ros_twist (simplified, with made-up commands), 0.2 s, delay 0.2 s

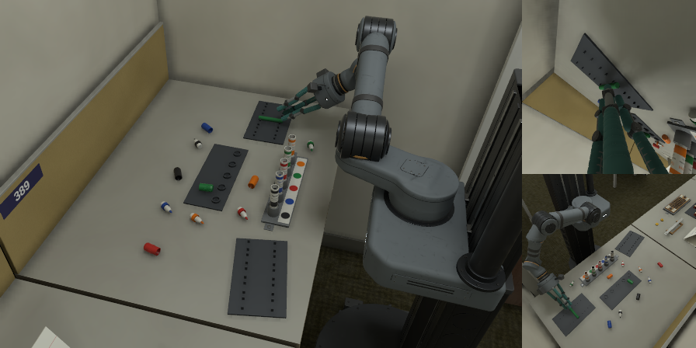R 460 -461 797, 78 3 -63, -63 -2 -78, 24. Base. Camera 223 851 1705, 17 -73 -66, -97 -26 3

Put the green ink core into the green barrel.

twist: {linear: {x: 0.040, y: 0.002, z: -0.033}, angular: {x: -0.01, y: -0.02, z: -0.01}}
gripper: {position: 0.024}
cmd_vel: {linear: {x: 0.000, y: 0.000}, angular: {z: 0.00}}
